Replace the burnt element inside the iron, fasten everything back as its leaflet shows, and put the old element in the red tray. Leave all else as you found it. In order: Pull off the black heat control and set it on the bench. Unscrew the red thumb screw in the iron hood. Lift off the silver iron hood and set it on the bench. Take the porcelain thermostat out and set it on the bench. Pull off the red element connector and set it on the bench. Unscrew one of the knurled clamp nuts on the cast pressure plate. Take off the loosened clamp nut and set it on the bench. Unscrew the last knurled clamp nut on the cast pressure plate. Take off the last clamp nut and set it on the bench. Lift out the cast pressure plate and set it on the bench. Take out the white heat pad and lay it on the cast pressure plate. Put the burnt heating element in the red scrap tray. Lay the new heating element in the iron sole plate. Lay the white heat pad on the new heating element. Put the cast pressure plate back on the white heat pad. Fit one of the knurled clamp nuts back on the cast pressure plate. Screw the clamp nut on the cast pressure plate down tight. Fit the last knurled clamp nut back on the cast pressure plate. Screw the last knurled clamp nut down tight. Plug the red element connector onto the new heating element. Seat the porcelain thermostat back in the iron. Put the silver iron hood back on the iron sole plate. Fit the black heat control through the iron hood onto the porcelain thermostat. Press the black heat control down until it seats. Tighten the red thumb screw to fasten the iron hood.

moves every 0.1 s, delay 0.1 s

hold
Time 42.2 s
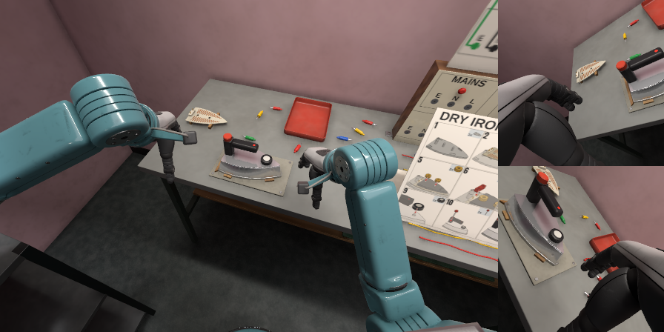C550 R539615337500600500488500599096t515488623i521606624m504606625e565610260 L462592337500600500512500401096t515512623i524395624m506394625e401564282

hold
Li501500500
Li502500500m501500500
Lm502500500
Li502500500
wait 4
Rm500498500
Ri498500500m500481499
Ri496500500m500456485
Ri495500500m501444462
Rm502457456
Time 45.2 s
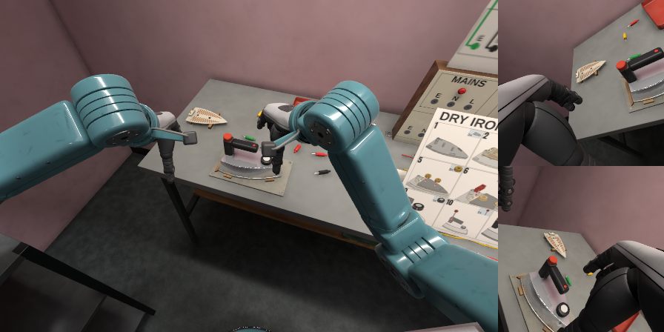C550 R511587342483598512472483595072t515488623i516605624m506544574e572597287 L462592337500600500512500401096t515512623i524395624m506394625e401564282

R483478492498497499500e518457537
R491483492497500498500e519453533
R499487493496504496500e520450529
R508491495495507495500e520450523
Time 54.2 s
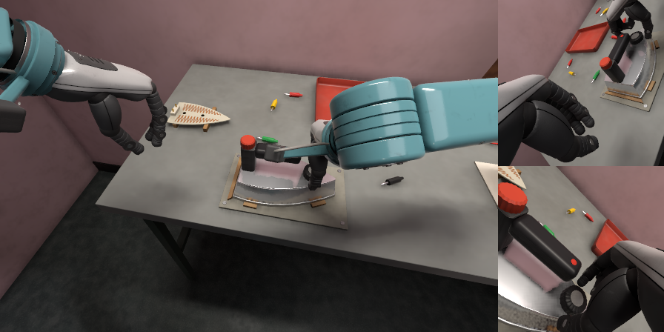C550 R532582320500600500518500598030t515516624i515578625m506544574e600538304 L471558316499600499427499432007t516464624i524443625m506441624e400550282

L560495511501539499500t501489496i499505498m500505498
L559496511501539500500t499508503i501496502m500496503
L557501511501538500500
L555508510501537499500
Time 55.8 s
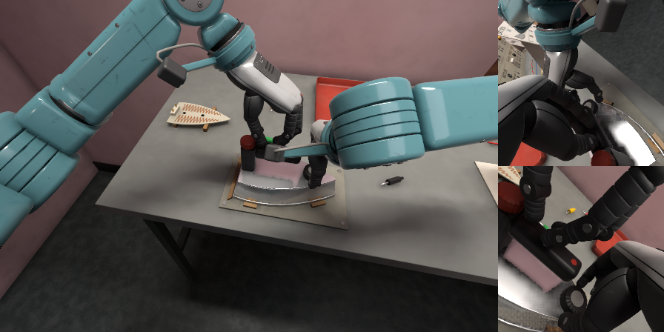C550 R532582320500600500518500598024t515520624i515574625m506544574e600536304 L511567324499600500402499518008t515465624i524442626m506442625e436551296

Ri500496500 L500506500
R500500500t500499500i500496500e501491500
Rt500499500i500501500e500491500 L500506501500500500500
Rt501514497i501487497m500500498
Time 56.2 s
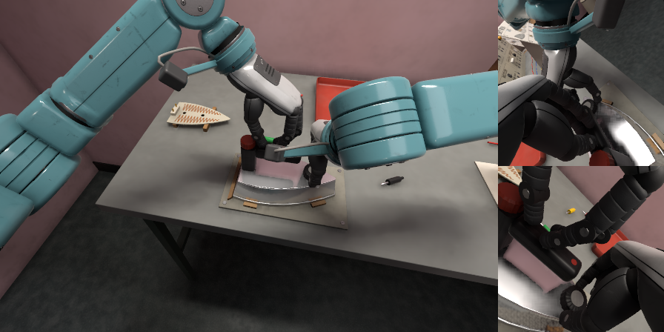C550 R532582320500600500518500598021t515521624i515571625m506544574e600532304 L511568324500600500402500518008t515465624i524442625m506442625e436552296

Rt502529491i503474491m500500497
Rt504538485i506464485m500500497
Rt504536486i506465485m500500497
Ri507465485m500500497
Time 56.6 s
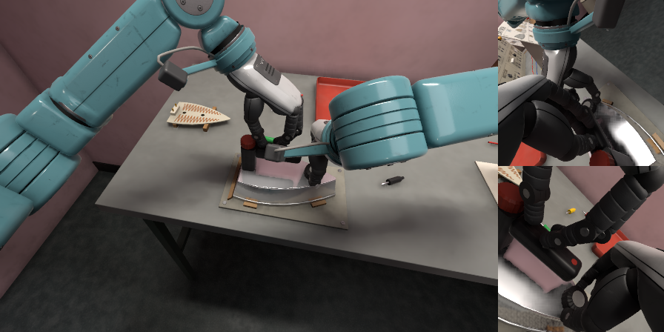C550 R532582320500600500518500598016t515525624i515569625m506544572e600531304 L511568324500600500402500518008t515465624i524442625m506442625e436552296

Rt502529490i505471489m500500497
R501498500t501522493i504478493m500500497
R501496500t500516496i503484496m500500497
R500494501m500500497
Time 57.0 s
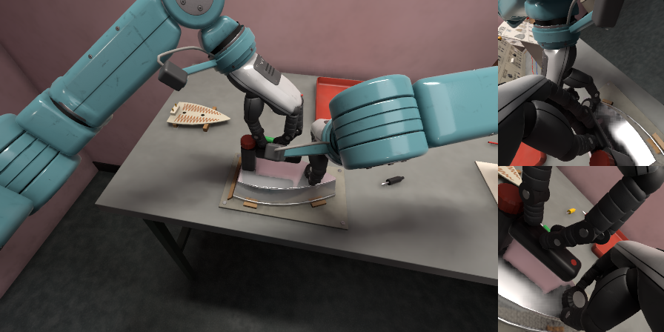C550 R532581320500600500518500598016t516525624i515569625m506544568e600531304 L511568324500600500402500518008t515465624i524442625m506442625e436552296

R500493501m500500497 Lt501499500
R500493501 Li501499500
R500494501m500501498
R500495501t502517496m500501498e500493499
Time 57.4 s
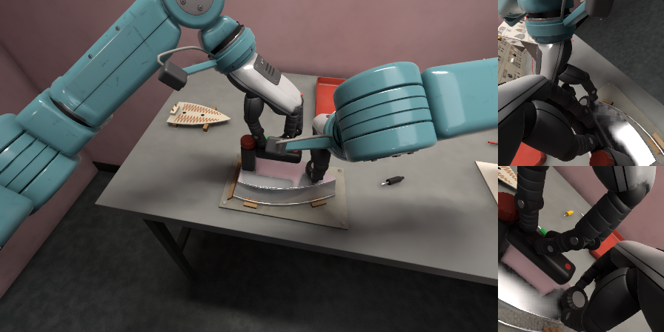C550 R532579320500600500518500598017t514525624i516569625m506544565e600530304 L511568324500600500402500518008t515465624i524442625m506442625e436552296

R500495500e501491499 Li500499500
R500496500e501493499
Re501498500
hold
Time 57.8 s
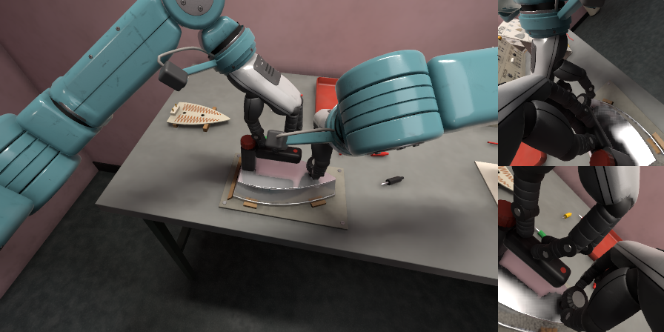C550 R532577320500600500518500598017t515525624i516569625m506545563e600527303 L511568324500600501402500518008t516465624i524441625m506442625e436552296

Lt500499500
Lt500500501
R502496501t502514497i502487497 L500500500t499507501i499493500m500494500
R505488502t501511497i501489497 L500490500t499514500i499486500m500488500
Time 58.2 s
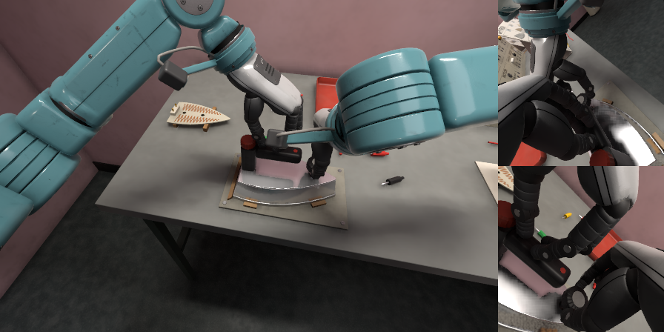C550 R532576320500600500518500598017t515525624i516569625m506545563e601527303 L511567324499600500402499518009t515465625i524440625m506441625e436551296

R515489506t501510498i501490498 L492477499500496500500t500522500i500484500m500484500
R531502512t501509498i500491498 L479466497500489500500t500514499i500489500
R544516517t501508498i501492498 L463472496500481500500t500506499
R549523520t501508499e544515462 L450486496500474499500i500499500e447500487
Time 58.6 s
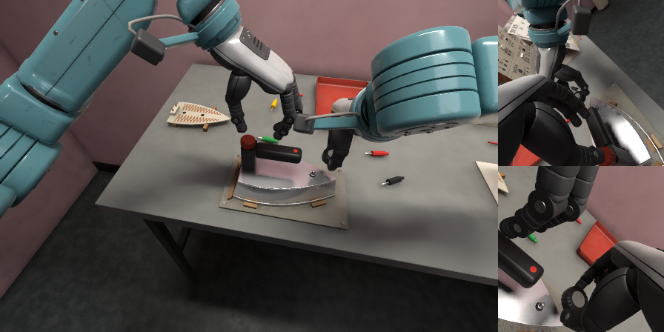C550 R544576325500600500518500598018t515524624i515569625m506545563e613529295 L503556323499600501400499503043t515483624i524425625m506425625e428547296

R548526519500500500500t501509498i501491498e540514461 L441499495500469500500t500499500
R546529518t501511498i501490498e532514463 L439503493499468500500
R536531514t501513497i501489497 L440504493499469500500
R520530508t501514497i501487497 L440504494499469500500
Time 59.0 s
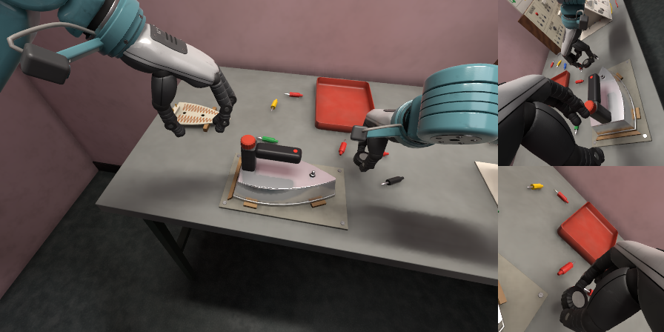C550 R562589333500600499518501598018t515524624i515569625m506545563e626535281 L478557320500600501409500458042t515482624i524425625m506425625e403550284

R507522503t502515496i502486496 L439504494500468500500
R502511500t501510498i501491498 L439503494500468500500
Rt501506499i501494499 L440503494499469501500
Rt500506499 L440503494499469501500
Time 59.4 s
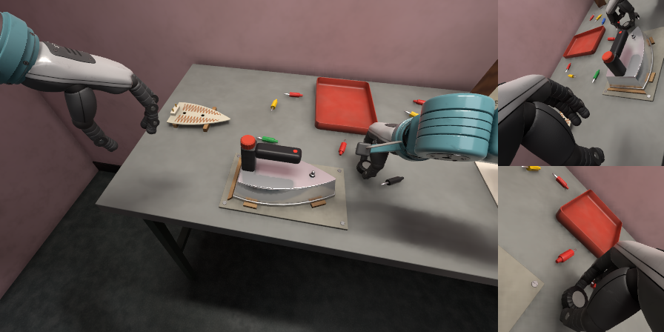C550 R564594334500600500518500598018t515524624i515569625m506545563e627537280 L452558317500600501438501422042t515482624i524425625m506425625e385550267

L446503495500472500500
Rm500500501 L456503496500477500500
L471502497499485501500
L487501499500493501500
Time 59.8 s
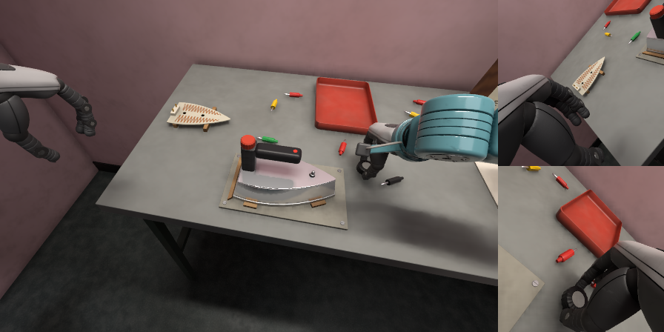C550 R564594334500600500518500598018t515524624i515570625m506545563e627537280 L433559315500600500468500405042t515482624i524425625m506425625e376548252

hold
hold
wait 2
L500500500
R500502500
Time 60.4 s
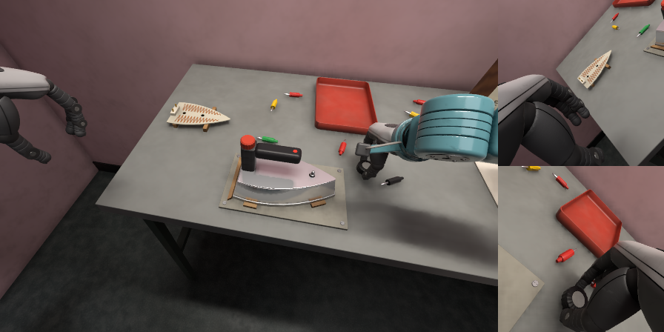C550 R564594334500600500518500598018t515524624i515570625m506545564e627537280 L433559315500600501469501405042t515482624i524425625m506425625e376548252

R500504500
R500506500
R500506501
R500506501
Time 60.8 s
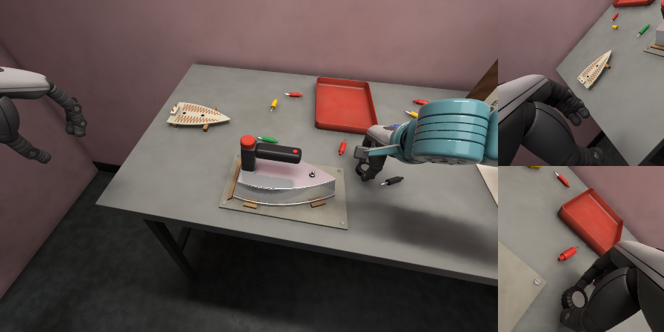C550 R564596334500600500518500598018t515524624i515569625m506545564e627538280 L433559315500600501469501405042t515482624i524425625m506425625e376548252

R501500500t500508499i501492499
hold
Rt501509498m500500499
hold
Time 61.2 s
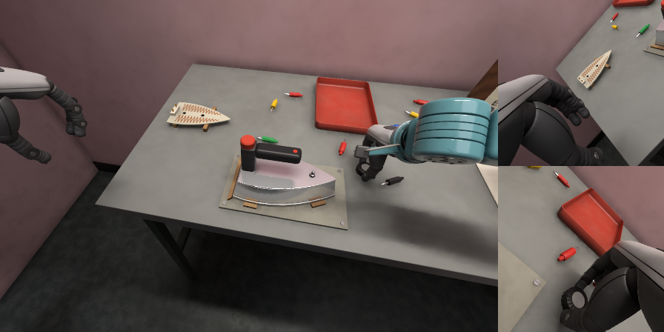C550 R564596334500600500518500598018t515524625i515569625m506545564e627538280 L433560315500600501469500405042t515482624i524425625m506425625e376548251

hold
hold
Rt500504499i500496499
Rt500500501i500499500
Rt500499500i500501500
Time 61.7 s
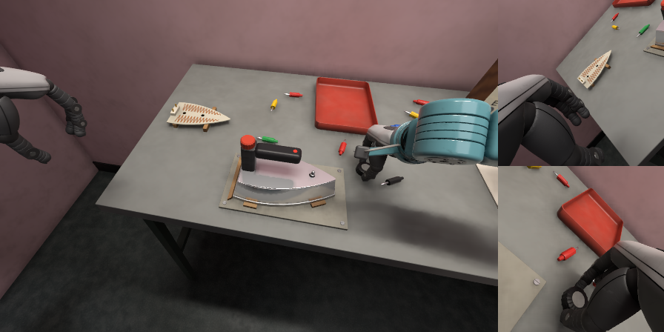C550 R564596334500600500518500598019t515523624i515569625m506545563e627538280 L433559315500600501469501405042t515482624i524425625m506425625e376548252

R500500500t500499500i500502500
Rt500498500i500503500
R500498500500501500500t500498500i500503500
R500488500500508500500t500494500i500508500m500499504
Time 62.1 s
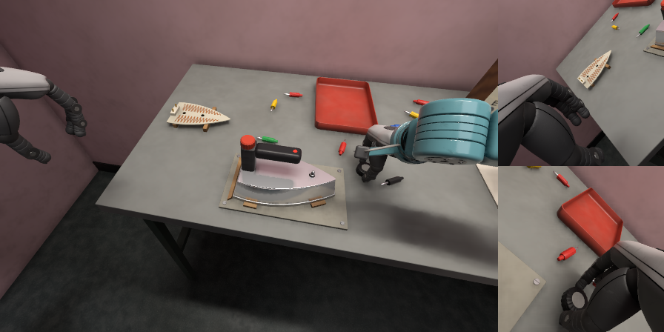C550 R564596334500600500518500598022t515521625i515572625m506545563e627538280 L433559315500600501469501405042t515482624i524425625m506425625e376548252

R497476500500517500500i500506500m500499506
R485463499500527500500
R471456497500532500500m500500506e457478547
R456459495500530500500m500500506e444465550
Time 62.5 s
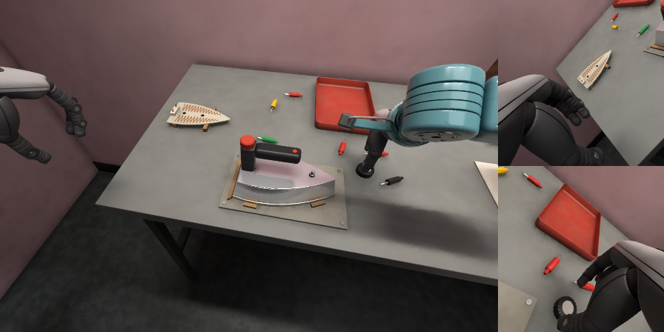C550 R558582333499600500551500586030t515516624i515578625m506544569e617533292 L433559315499600501469500405042t515482624i524425625m506425625e376548252

R445466494499525500500e432453544
R440471494499522499500e425446533
R440472493500521499500m500500501e423444519
R441473493500521500500e423447505
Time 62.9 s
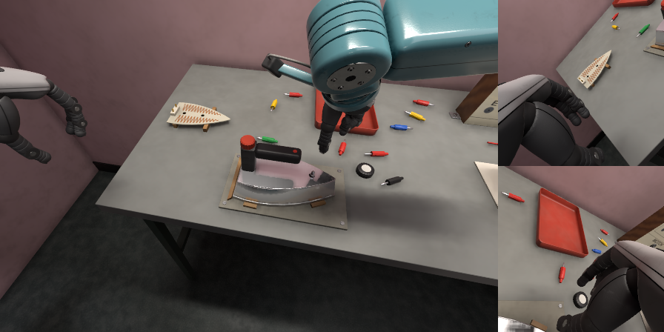C550 R535569330500600500577500564030t515516624i515578625m506544574e587512305 L433560315499600501469500405042t515482624i524425625m506425625e376548252

R441472493500521500500e424454495
R441473494500520500500e427471492
R443475494500519500500e433488492
R455487494500515500500e449500494
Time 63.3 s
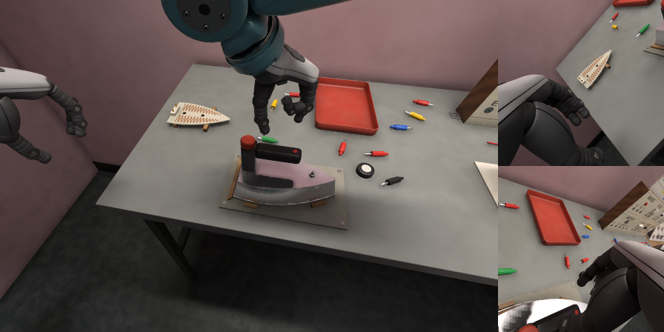C550 R510557327500600500592500538030t515516624i515578625m506544574e556498302 L433560315499600501469500405042t515482624i524425625m506425625e376548252

R470499496500510501500e466510500
R485503498500505501500
hold
hold
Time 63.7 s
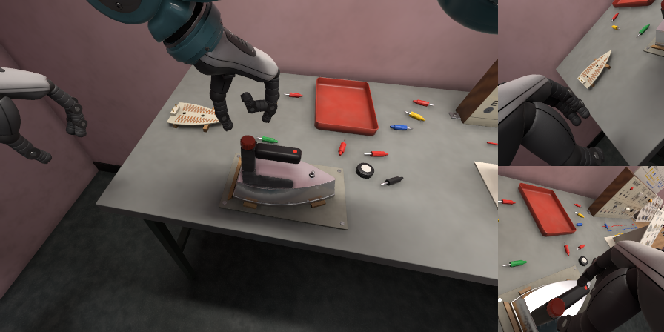C550 R502557326500600500596500529030t515516624i515578625m506544574e546501302 L433560315499600501469501405042t515482624i524425625m506425625e376548252

hold
Rt501505500i500495500
R500500501
Rt500505500i500495500
R500502500t500505500i500495500
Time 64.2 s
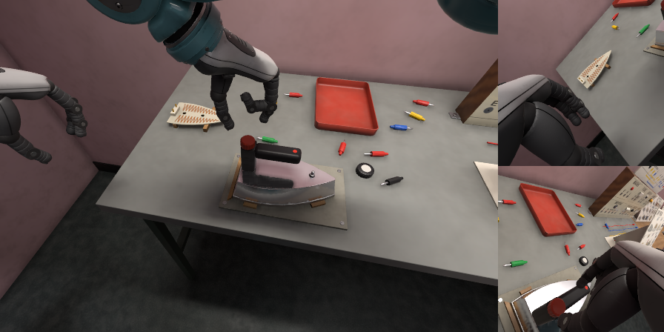C550 R502557326500600500596500529024t515520625i515573625m506544574e547501302 L433560315500600501469501405042t515482624i524425625m506425625e376548252

R501510500t500502500i500498500
R501519501t501507499i501492499m500500499
R501524501t500501500i500499500m500500501e500516508
R500524500t500506499i500493499m500500499
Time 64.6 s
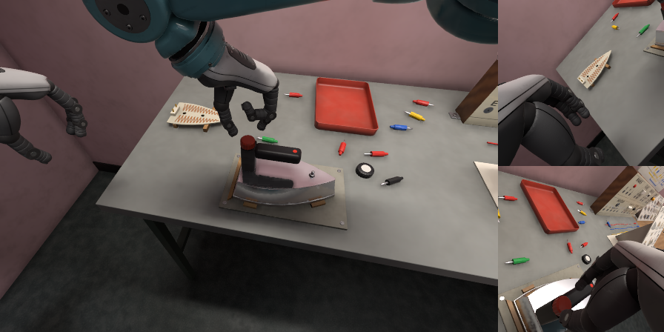C550 R502564326500600500596500530016t516525624i516568625m506544574e547505304 L433560315499600501469501405042t515482624i524425625m506425625e376548252

R500515500t499499500i499502500m500500501
R500505500
hold
hold
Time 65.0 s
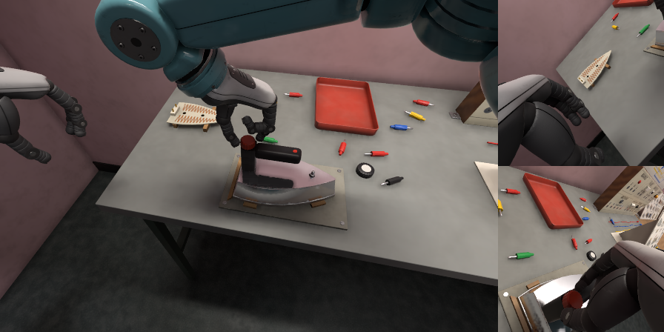C550 R502568326500600500596500529017t515524624i515569625m506544574e547507305 L433560315500600501469501405042t515482624i524425625m506425625e376548252

hold
Rt500504500i500496500
hold
Rt500504500i500496500
Rt500501500i500496500
Rt500499500i500498500
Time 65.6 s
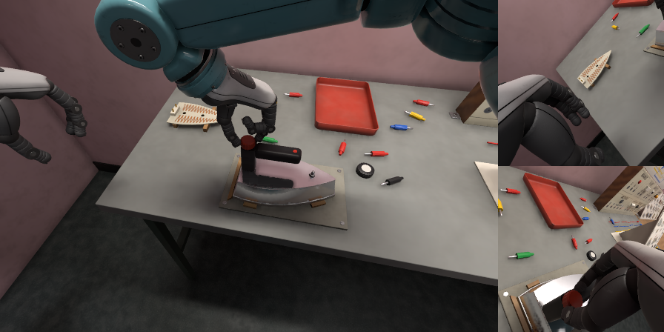C550 R502568326500600500596500529013t515527624i515566625m506544574e547507305 L433560315500600501469501405042t515482624i524425625m506425625e376548252

R500500500500499500500t501506499i501494499m500500499
R500500500500497500500t501512497i502490497m500500497
R500500500500495500500t501510498i501492498
R500500500500492500500t501510498i501491498m500500497e502492497
R500500500500487500500t500510498m500500497e504485494
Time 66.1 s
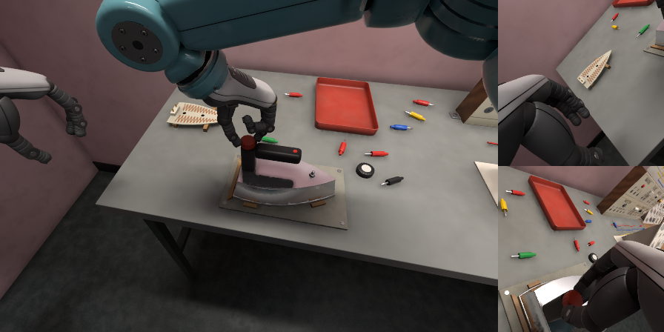C550 R502568326500600500593500536011t516528624i515564625m507544572e548506305 L433560315500600501469501405042t515482624i524425625m506425625e376548252

R500500499500480500500m500500497e506479491
R500500500500473500500t499509498m500500497e512480492
R501500500500463500500
R501500500500454500500m500500497
